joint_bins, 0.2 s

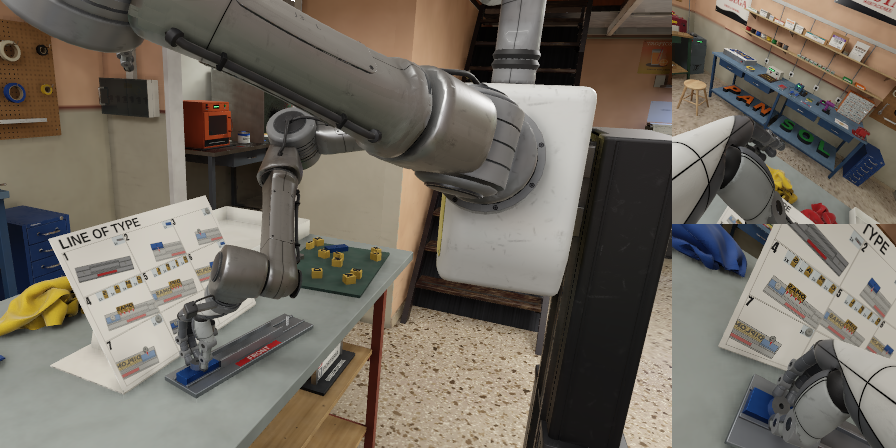R joints 88 7 -112 98 54 -83 149, 541 114 41, 0 0 -100, 91 -42 -1, 18, tips 16 34 134, 26 67 135, 6 68 135, -11 46 60. L joints 97 72 -51 117 -107 78 -49, 582 102 588, 44 -70 -57, -80 -59 11, 104, tips 9 10 133, 25 -112 135, 6 -113 135, -11 -113 131. Torso joints 837. Base. Camera 59 791 542, 30 -91 -27, -94 -33 4

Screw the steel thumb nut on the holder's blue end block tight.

128 128 128 128 128 127 128 7 128 123 131 128 130 129 129 130 129 128 128 128 128 128 128 128 128 128 128 255 128 128 128 128 128 128 128 128 128 128 128 128 128 128 128 128
